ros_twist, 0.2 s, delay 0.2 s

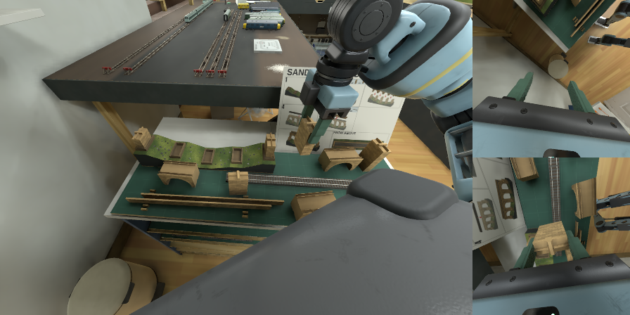R 383 -325 220, 0 0 -100, -93 36 0, 56. L 589 266 322, 1 1 -100, -100 1 -1, 70. Base. Head -26 50. Camera 188 -33 473, 58 -28 -77, -43 -90 0

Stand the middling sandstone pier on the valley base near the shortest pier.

right_twist: {linear: {x: 0.142, y: 0.187, z: 0.003}, angular: {x: 0.01, y: 0.01, z: -0.10}}
right_gripper: {position: 0.048}
left_twist: {linear: {x: 0.000, y: 0.000, z: 0.000}, angular: {x: 0.00, y: 0.00, z: 0.00}}
left_gripper: {position: 0.070}
cmd_vel: {linear: {x: 0.000, y: 0.000}, angular: {z: 0.00}}
head: {pan: 0.00, tilt: 0.00}
